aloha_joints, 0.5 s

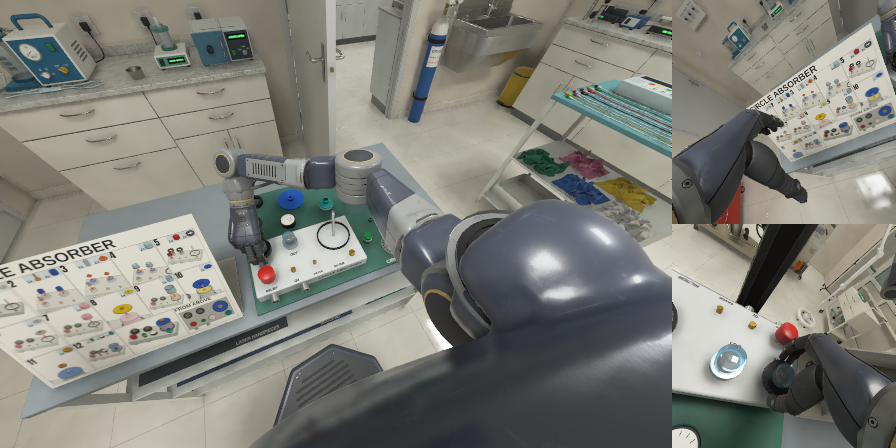R joints 4 75 -85 43 109 -100 -118, 478 -13 78, 0 0 -100, -92 38 0, 58, tips 15 10 125, 23 83 125, 7 83 126, -10 41 64, -22 40 58. L joints -91 -66 146 124 83 -114 16, 320 371 309, 0 0 -100, -100 0 0, 96, tips 15 12 123, 21 -106 124, 4 -106 125, -13 -107 122, -28 -104 102. Torso joints 558. Base. Head -30 54. Camera 97 -35 630, 51 -30 -81, -50 -86 0
[-1.581, -1.161, 2.545, 2.170, 1.443, -1.985, 0.278, 1.00, 0.015, 0.012, 0.123, 0.021, -0.106, 0.124, 0.004, -0.106, 0.125, -0.013, -0.107, 0.122, -0.028, -0.104, 0.102, 0.064, 1.316, -1.489, 0.747, 1.908, -1.743, -2.054, 0.60, 0.015, 0.010, 0.125, 0.023, 0.083, 0.125, 0.007, 0.083, 0.126, -0.010, 0.041, 0.064, -0.022, 0.040, 0.058, 0.558, 0.000, 0.000, 0.000, -0.528, 0.941]

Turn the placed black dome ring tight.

[-1.583, -1.162, 2.546, 2.172, 1.444, -1.986, 0.282, 1.00, 0.015, 0.012, 0.123, 0.021, -0.106, 0.124, 0.004, -0.106, 0.125, -0.013, -0.107, 0.122, -0.028, -0.104, 0.102, 0.115, 1.306, -1.496, 0.807, 1.924, -1.676, -1.947, 0.38, 0.016, 0.022, 0.124, 0.024, 0.077, 0.125, 0.006, 0.075, 0.125, -0.010, 0.040, 0.064, -0.021, 0.040, 0.058, 0.558, 0.000, 0.000, 0.000, -0.528, 0.941]
